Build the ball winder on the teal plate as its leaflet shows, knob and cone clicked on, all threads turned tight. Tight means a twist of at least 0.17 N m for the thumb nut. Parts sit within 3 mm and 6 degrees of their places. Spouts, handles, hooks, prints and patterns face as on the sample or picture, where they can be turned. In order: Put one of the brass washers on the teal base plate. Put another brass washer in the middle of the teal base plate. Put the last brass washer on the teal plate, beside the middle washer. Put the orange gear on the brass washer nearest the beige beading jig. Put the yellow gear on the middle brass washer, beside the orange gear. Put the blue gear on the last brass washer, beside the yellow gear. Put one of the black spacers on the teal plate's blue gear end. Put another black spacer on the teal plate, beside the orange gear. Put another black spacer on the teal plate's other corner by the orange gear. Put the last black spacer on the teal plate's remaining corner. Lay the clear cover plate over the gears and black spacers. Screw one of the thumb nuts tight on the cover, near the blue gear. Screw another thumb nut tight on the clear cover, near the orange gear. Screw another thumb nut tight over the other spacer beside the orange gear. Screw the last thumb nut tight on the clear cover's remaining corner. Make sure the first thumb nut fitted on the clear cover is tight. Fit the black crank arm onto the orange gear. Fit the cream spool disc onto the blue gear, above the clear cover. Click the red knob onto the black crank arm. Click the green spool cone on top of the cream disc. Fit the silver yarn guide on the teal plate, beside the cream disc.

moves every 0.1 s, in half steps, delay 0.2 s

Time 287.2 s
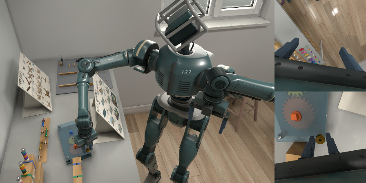C538 R435780472499600501580500560030e434689537 L566675421500600501585500447110e637644429

R500500500500388500500
R500500500500384500500e500494498
R500500500502384500500
R500500500502384502500
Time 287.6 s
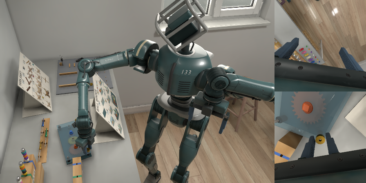C538 R435780472500600501539499592030e434689537 L566675421500600501585500447110e637644429

R500500500500384500500
R500500500500384500500
R500500500500386500500e500494498
R500500500500384500500
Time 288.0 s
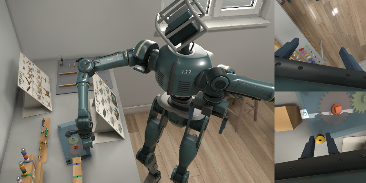C538 R435780472500600501459499591030e434688536 L566675421500600501585500447110e637644428

R500500500500384500500
R500500500500384500500
R500500500500384500500
R500500500500384500500
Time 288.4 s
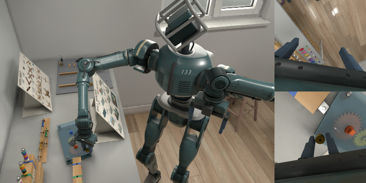C538 R435780472500600501405499531030e434688536 L566675421500600501585500447110e637644428

R500500500500384502500e500494498
R500500500502384502500
R500500500502384500500
R500500500502384500500
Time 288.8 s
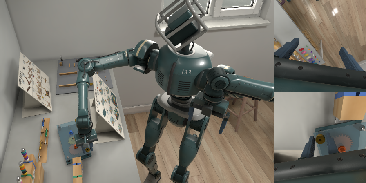C538 R435780472500600500413500451030e434688536 L566675421500600501585500447110e637644428

R500500500500384500500
R500500500500384500500e500494498
R500500500500386500500
R500500500500386500500
